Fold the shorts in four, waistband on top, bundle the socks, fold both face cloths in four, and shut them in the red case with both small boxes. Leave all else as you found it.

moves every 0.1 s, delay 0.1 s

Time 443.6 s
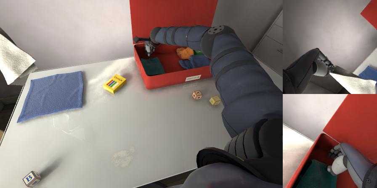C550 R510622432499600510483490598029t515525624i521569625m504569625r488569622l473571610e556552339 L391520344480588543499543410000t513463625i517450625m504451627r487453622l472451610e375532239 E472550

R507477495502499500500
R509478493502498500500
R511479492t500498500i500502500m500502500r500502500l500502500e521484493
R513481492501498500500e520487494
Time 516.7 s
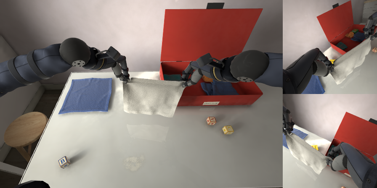C550 R541593337467594504492494599000t516543622i521558625m505555624r487553622l473555609e625535266 L485593344533594495466507406000t513463625i517450625m504451627r487453622l472451610e385565295 E508550

hold
hold
hold
hold
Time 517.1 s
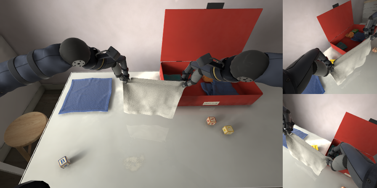C550 R541593337467594504492494599000t516543622i521558625m505555624r487553622l473555609e625535266 L485593344533594495466507406000t513463625i517450625m504451627r487453622l472451610e385565295 E508550

hold
hold
hold
hold
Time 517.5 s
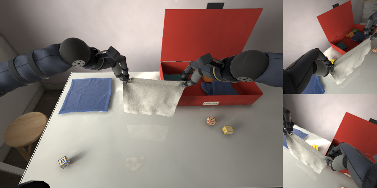C550 R541593337467594504492494599000t516543622i521558625m505555624r487553622l473555609e625535266 L485593344533594495466507406000t513463625i517450625m504451627r487453622l472451610e385565295 E508550

hold
hold
hold
hold
